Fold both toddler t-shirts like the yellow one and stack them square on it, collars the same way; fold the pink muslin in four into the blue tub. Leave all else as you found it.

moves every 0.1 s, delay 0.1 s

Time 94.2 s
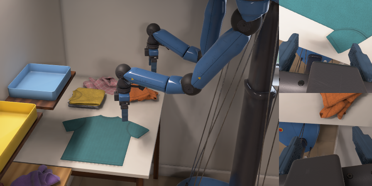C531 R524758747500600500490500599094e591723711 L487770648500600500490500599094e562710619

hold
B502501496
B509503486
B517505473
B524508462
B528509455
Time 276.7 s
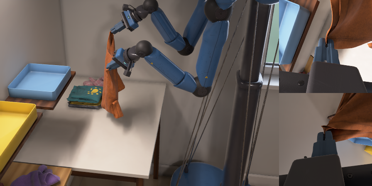C531 R471689713419559504535554424002e566716730 L469710659430559540568572514003e575723638

R504502498495503500500 L497483492490498503500
R504502498495503499500 L497483492490498503500
R503502498495503499500 L497482492490498503500
R503502497495503500500 L497481493490497503500
R504502497495503500500 L497481493490497503500
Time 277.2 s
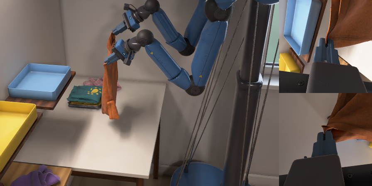C531 R473690712420560503531545417002e567716730 L467701655425561525564577502003e567722638

R504502497494503500500 L497481493491498503500
R503502497495502500500 L498484494492499503500
R502501498497501500500 L499488496494499502500
L500493498497499501500
hold
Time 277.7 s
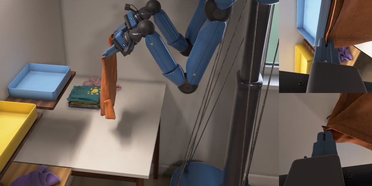C531 R475691711420560501528538412002e569717731 L466692651421560512560580492003e560720640

hold
hold
hold
hold
hold
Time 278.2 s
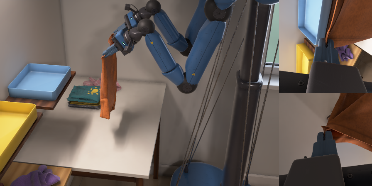C531 R475691711420560501528538412002e569717731 L466691651421560512560580492003e560720640

hold
hold
hold
hold
hold
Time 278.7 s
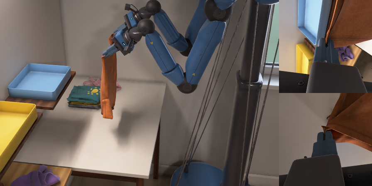C531 R475691711420560501528538412002e569717731 L466691651421560512560580492003e560720640

hold
hold
hold
hold
hold
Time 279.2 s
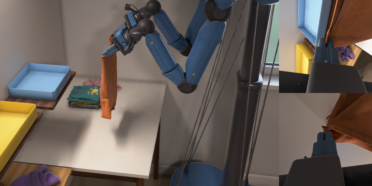C531 R475691711420560501528538412002e569717731 L466691651421560512560580492003e560720640

hold
hold
hold
hold
hold
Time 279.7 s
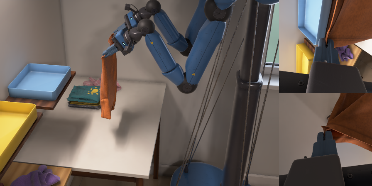C531 R475691711420560501528538412002e569717731 L466691651421560512560580492003e560720640

hold
hold
hold
hold
hold
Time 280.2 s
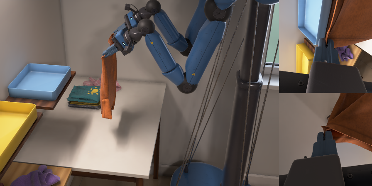C531 R475691711420560501528538412002e569717731 L466691651421560512560580492003e560720640

hold
hold
hold
hold
hold
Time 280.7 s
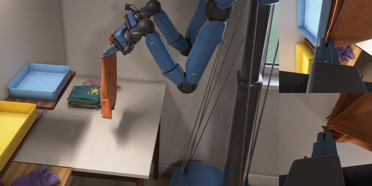C531 R475691711420560501528538412002e569717731 L466691651421560512560580492003e560720640

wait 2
R501499501 L500500499
R501499502 L499500498
R501500503 L499500497
R501500504499501500500 L500499497
R501499504 L500499496
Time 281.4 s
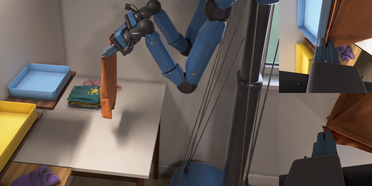C531 R475691712420560501527538411002e569717731 L466691650421560512560580492003e559720640

R501499504 L500499496
R501500504 L499500496
R501500504 L499500496
R501500503 L500500497
R501500502 L500500498
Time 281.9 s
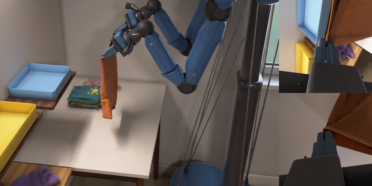C531 R475691714420560501527537411002e570717732 L465691648421560512560580492003e559720639

hold
hold
hold
hold
hold
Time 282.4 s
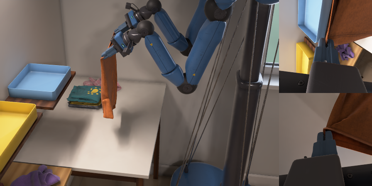C531 R476691714420560501527537411002e570718732 L465692648421560512560580492003e559720639

hold
hold
hold
hold
hold
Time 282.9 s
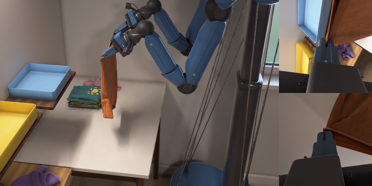C531 R476691714420560501527537411002e570718732 L465692648421560512560580492003e559720639

hold
hold
hold
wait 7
B500500501
B501500509
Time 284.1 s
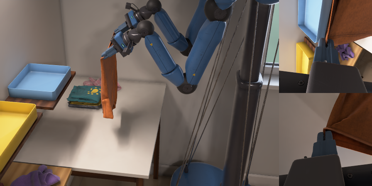C531 R476691714420560501527537411002e570718732 L465692648421560512560580492003e559720639

B502499525
L500499499500501500500 B503499542
B504499553
B505498557
B505498555
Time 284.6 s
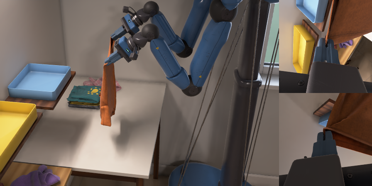C531 R472691695421560490539537416002e564718727 L471691628420560501560580499003e564720633

B504499545
B502499530
R501499502
hold
hold
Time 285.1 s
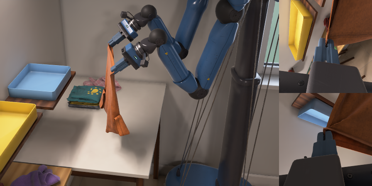C531 R471691679423560481549537421002e557718721 L478691612421560492560580507003e571720628

hold
hold
hold
hold
hold
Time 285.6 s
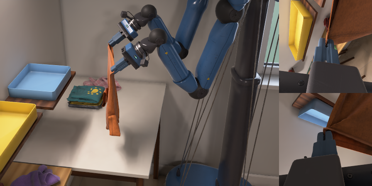C531 R471691679423560481549537421002e557718721 L478691612421560492560580506003e571720628

hold
hold
hold
hold
hold
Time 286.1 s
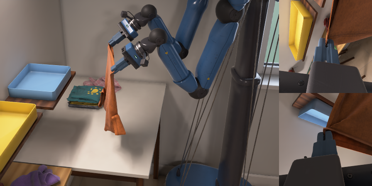C531 R471691680423560481549537421002e557718721 L478691613421560492560580506003e571720628

hold
hold
hold
hold
hold
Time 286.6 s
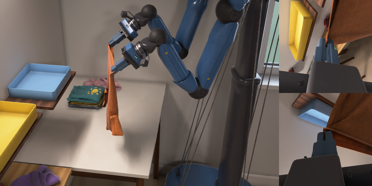C531 R471691680423560481549537421002e557718721 L478691613421560492560580506003e571720628

hold
hold
hold
hold
hold
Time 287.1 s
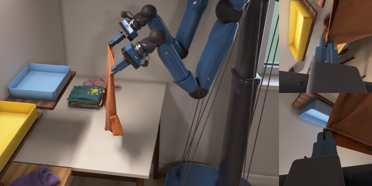C531 R471691680423560481549537421002e557718721 L478691613421560492560580506003e571720628

hold
hold
hold
hold
hold
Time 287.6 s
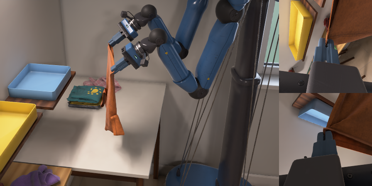C531 R471691680423560481549537421002e557718721 L478691613421560492560580506003e571720628

hold
hold
hold
hold
hold
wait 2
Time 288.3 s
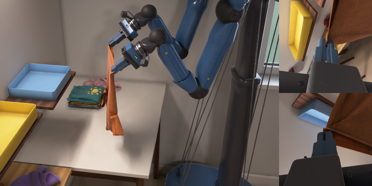C531 R471691680423560481549537421002e557718721 L478691613421560492560580506003e571720628

hold
hold
hold
hold
hold
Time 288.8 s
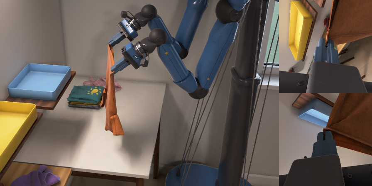C531 R471691680423560481549537421002e557718721 L478691613421560492560580506003e571720628

R496501496 L503501497500497500500
R490502491500499500500 L506502494500494501500
R486504487501499501500 L508504492500491501500
R483505484501499501500 L509505490500489501500
R482505482501498501500 L510505489500488501500
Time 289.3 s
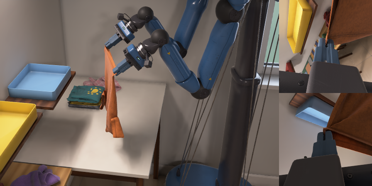C531 R466693675422560481549538422002e555716719 L480693610421560484558580513003e573721629

R483505482 L510505489500488502500
R484506482500498501500 L510506491501488501500
R484506481500498501500 L510506492501487501500
R484506481501498501500 L510506493500487501500
R485506481501498501500 L510506494500488501500
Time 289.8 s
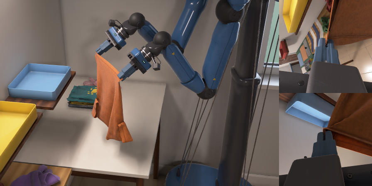C531 R456696665422559479551540424002e551713715 L486696605426558466552581527003e580723631

R487506480501497501500 L510507495501489502500
R488506480502496501500 L509506496502490504500
R488506479502495502500 L510506496502491504500
R488506478502495502500 L510507496502491504500
R488507478502495501500 L510508497502491504500
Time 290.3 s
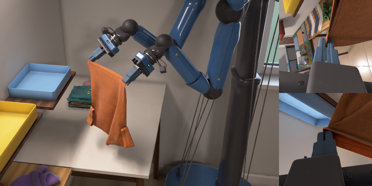C531 R448700652423558475556544430002e546709709 L492700602431555452539583539003e589724633

R488507479502495501500 L509508497502491504500
R489507479502495502500 L508508497502491504500
R490507478502495502500 L508508498502490504500
R491507477502495501500 L508507498502490504500
R492507477502495501500 L508507498503491504500
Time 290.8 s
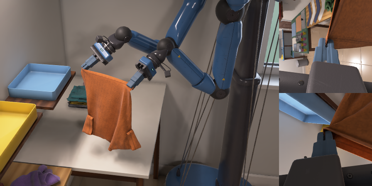C531 R442704640424558471560548436002e542705705 L496704601436552443526584548003e595724634

R494508478502495501500 L506507499505492505500
R494507478502495501500 L505507500506493506500
R494507478502495501500 L506508501506493506500
R494507477502495501500 L506508501506492506500
R495507477502494501500 L505507502506493507500
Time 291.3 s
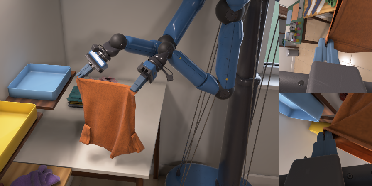C531 R438709628426558466565551444002e539700700 L499709600440551439509581558003e600724634

R495507477501494501500 L505507503506493507500
R495507477501495501500 L505508504507493506500
R496507478502495501500 L504507504507493506500
R497505482501496501500 L503506503505494505500
R498504487501497501500 L502505503503496503500
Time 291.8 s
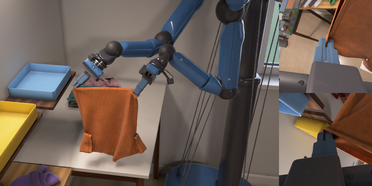C531 R436713614429558460570554453002e534692693 L501713602442551437490572568003e604724633

R499502493 L501502502502498502500
L501500501501499501500
hold
hold
hold
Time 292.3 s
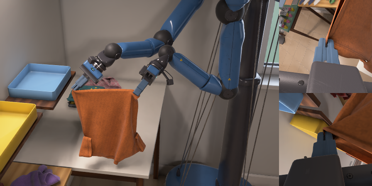C531 R435714612429558460570555455002e534690691 L502714603442552437487571569003e604724633

hold
hold
hold
hold
hold
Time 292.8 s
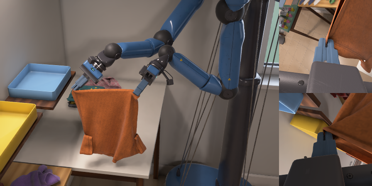C531 R435714612429558460570555455002e534690692 L501714603442552437487571569003e604724633

hold
hold
hold
hold
hold
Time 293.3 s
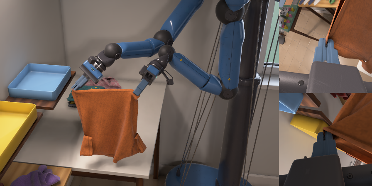C531 R435714612429558460570555455002e534690692 L501714603442552437487571569003e604724633

hold
hold
hold
hold
hold
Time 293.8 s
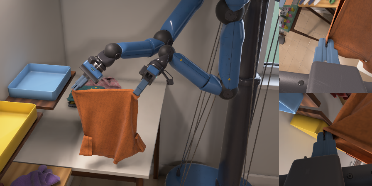C531 R435714612429558460570555455002e534690692 L501714603442552437487571569003e604724633

hold
hold
hold
hold
hold
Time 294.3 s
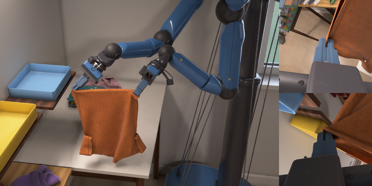C531 R435714612429558460570555455002e534690692 L501714603442552437487571569003e604724633

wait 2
R500504502500500499500 L501504503502500500500
R500509505 L502509506503501501500
R500515509500500498500 L502514509505502501500
R501518512500501497500 L502518512507503501500
R501519513500501497500 L502519514507503501500
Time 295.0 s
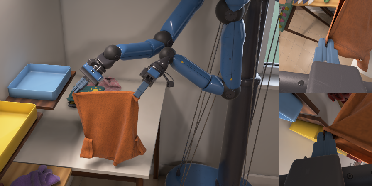C531 R436719615431560460572553454002e534692693 L502719606441555441488567574003e607723633

R501520515501501497500 L503520515507503501500
R501520517501501496500 L503521517508503500500
R502520518500501496500 L503521518508503498500
R502521520501501496500 L503521520508503498500
R502522522501501496500 L503522522509503498500
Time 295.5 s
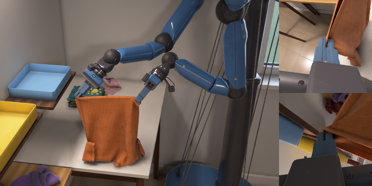C531 R437730624434565461574548454002e535697698 L503731615438563452493556583003e613723631

R503522523501502496500 L503522524509503497500
R503522524501502496500 L504522525509503497500
R502522525500501497500 L504523525509502497500
R503523525500501496500 L504523525509502497500
R503523525501501496500 L504523525508502496500
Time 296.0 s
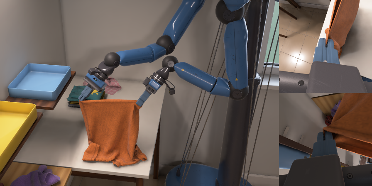C531 R438743637438570464577543452002e538703706 L504743628439572466499542591003e615722629

R503523524501501496500 L504523525507502495500
R502524526501502495500 L504524526506501494500
R502523526500502495500 L504524527506501494500
R503524527500501495500 L504524527506501494500
R503523526500501496500 L504523527505501494500
